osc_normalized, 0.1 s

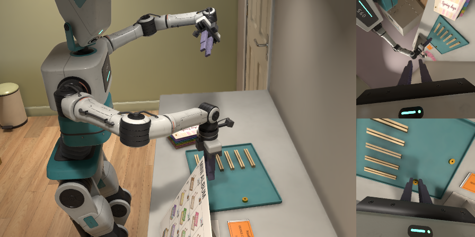R 507 -268 875, 0 0 -100, 24 -97 0, 18. L 544 149 1203, -19 -93 -32, 58 16 -80, 22. Base. Camera 387 -1418 1761, 1 87 -49, 100 -5 -6

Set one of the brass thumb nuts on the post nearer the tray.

[-0.037, 0.131, 0.049, 0.000, -0.002, 0.006, 0.99, 0.000, 0.000, 0.000, 0.000, 0.000, 0.000, 0.65, 0.000, 0.000, 0.000]
